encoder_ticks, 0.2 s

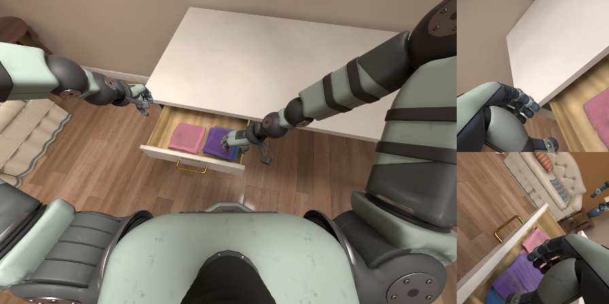R joints 129 14 25 128 -8 5 -75, 361 -25 852, 0 1 -100, 20 98 1, 49, tips 12 9 105, 18 70 105, 4 70 105, -11 70 102. L joints 155 33 7 125 22 8 -23, 483 277 943, -1 0 -100, -100 0 1, 40, tips 13 -13 104, 18 -66 105, 4 -66 105, -10 -66 102. Torso joints 686. Base. Head 0 66. Camera 113 1 1395, 41 0 -91, 0 -100 0
3517,2208,2330,3510,1953,2110,1193,49,12,9,105,18,70,105,4,70,105,-11,70,102,3814,2418,2129,3466,2294,2143,1789,40,13,-13,104,18,-66,105,4,-66,105,-10,-66,102,686,0,0,2048,2047,2798

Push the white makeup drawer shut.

3512,2208,2329,3500,1952,2103,1193,48,12,8,105,18,70,105,4,71,105,-11,70,102,3803,2415,2133,3455,2292,2139,1788,41,13,-12,105,18,-66,105,4,-66,105,-10,-66,102,686,-51,0,2048,2047,2798
